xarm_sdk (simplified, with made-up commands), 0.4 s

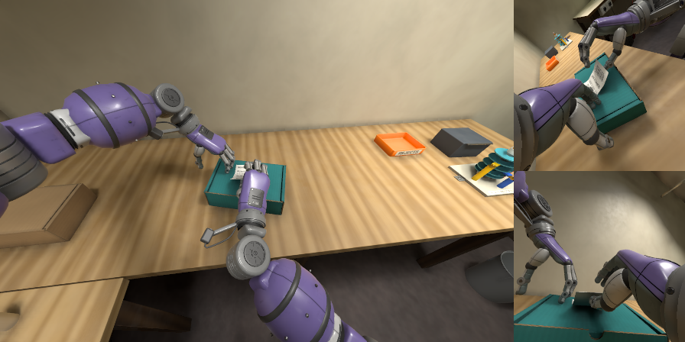R 489 30 122, 85 18 -49, 52 -34 78, 29, tips 16 24 124, 21 68 126, 4 68 125, -13 68 122. L 551 136 90, 2 9 -100, 9 99 9, 69, tips 15 -4 124, 21 -89 125, 4 -88 125, -13 -90 121. Base. Head 0 46. Camera 161 0 477, 69 0 -72, 0 -100 0
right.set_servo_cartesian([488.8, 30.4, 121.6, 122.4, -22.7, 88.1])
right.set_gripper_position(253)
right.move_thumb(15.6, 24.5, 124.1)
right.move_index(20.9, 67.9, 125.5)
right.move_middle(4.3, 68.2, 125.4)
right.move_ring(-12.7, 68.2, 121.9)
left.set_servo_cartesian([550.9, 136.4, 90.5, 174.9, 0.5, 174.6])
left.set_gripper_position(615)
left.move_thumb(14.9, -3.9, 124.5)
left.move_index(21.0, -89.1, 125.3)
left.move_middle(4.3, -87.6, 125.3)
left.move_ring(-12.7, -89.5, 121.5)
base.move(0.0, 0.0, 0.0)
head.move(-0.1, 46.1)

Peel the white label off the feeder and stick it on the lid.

right.set_servo_cartesian([489.0, 33.0, 117.6, 124.5, -18.3, 99.1])
right.set_gripper_position(124)
right.move_thumb(15.4, 30.1, 124.1)
right.move_index(20.9, 57.9, 125.5)
right.move_middle(4.3, 59.4, 125.4)
right.move_ring(-12.7, 57.7, 121.9)
left.set_servo_cartesian([551.3, 138.1, 84.8, 173.9, 0.0, 174.7])
left.set_gripper_position(641)
left.move_thumb(14.9, -4.8, 124.5)
left.move_index(21.0, -89.7, 125.3)
left.move_middle(3.4, -93.5, 126.3)
left.move_ring(-12.7, -88.8, 121.5)
base.move(0.1, -0.1, 0.0)
head.move(0.0, 46.1)
